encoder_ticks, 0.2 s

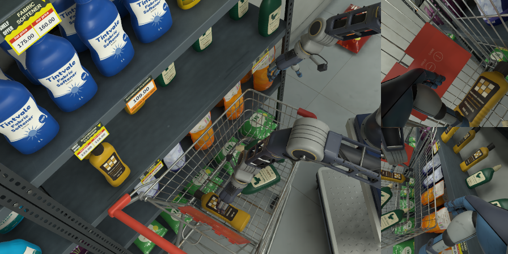R joints 31 0 -12 135 58 29 -91, 520 -322 979, 0 0 -100, 100 0 0, 81, tips 13 -10 103, 18 89 104, 3 90 105, -11 90 102. L joints -23 65 1 91 96 -36 -35, 766 -4 670, 8 -1 -100, -70 -71 -5, 81, tips 13 8 104, 18 -86 105, 3 -86 105, -11 -87 102. Torso joints 465. Camera 708 463 2085, 12 -49 -87, -99 3 -15
2398,2049,1907,3579,2705,2379,1013,81,13,-10,103,18,89,104,3,90,105,-11,90,102,1787,2783,2057,3079,3144,1636,1651,81,13,8,104,18,-86,105,3,-86,105,-11,-87,102,465

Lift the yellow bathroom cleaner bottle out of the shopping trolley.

2398,2050,1907,3579,2705,2380,1013,81,13,-10,103,18,89,104,3,90,105,-11,90,102,1788,2851,2077,2998,3210,1580,1615,81,13,8,104,18,-87,105,3,-86,105,-11,-87,102,465
